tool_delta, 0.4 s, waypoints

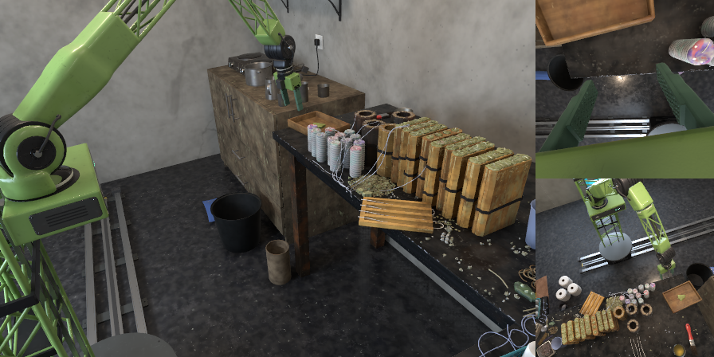R 61 513 1507, 17 98 12, 55 1 -83, 78. Base. Camera 1524, -4 49 87, 100 8 0

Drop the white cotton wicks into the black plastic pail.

R416588473495489526500
